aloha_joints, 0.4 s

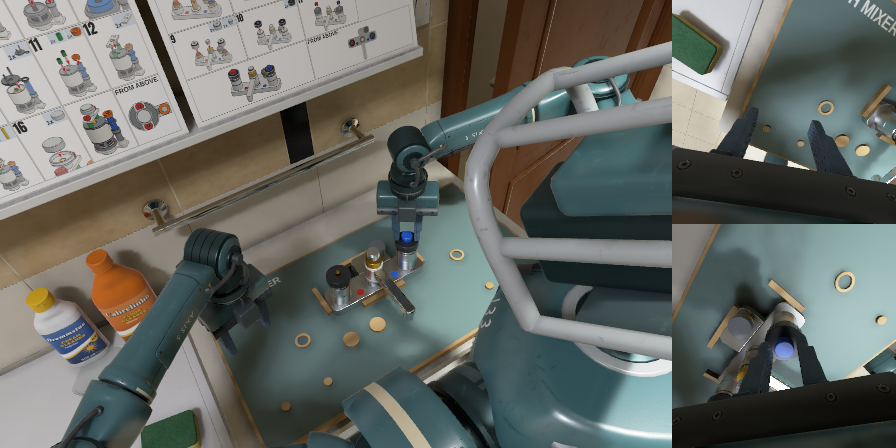R joints 103 26 -108 97 -79 77 -73, 456 -80 959, 0 0 -100, -61 -79 0, 28. L joints 91 64 -88 114 -89 92 -116, 411 281 978, 0 0 -100, 25 -97 0, 59. Torso joints 396. Base. Camera -57 310 1661, 63 -29 -72, -50 -86 -9
[1.584, 1.115, -1.538, 1.989, -1.546, 1.609, -2.018, 0.54, 1.805, 0.445, -1.886, 1.700, -1.382, 1.338, -1.282, 0.26, 0.396, 0.000, 0.000, 0.000]

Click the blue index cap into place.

[1.584, 1.115, -1.539, 1.989, -1.546, 1.609, -2.018, 0.54, 1.822, 0.448, -1.872, 1.699, -1.365, 1.359, -1.288, 0.26, 0.396, 0.000, 0.000, 0.000]
